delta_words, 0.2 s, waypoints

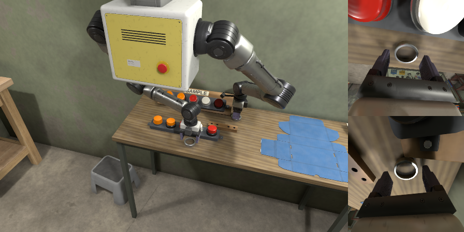R 363 873 1162, -1 100 0, 32 0 95, 71. L 74 871 949, 0 100 0, 95 0 -32, 71. Base. Camera 914, -1 61 79, 100 1 0

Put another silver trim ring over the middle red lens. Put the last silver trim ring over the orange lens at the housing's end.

R down 8 L down 9 B500500500
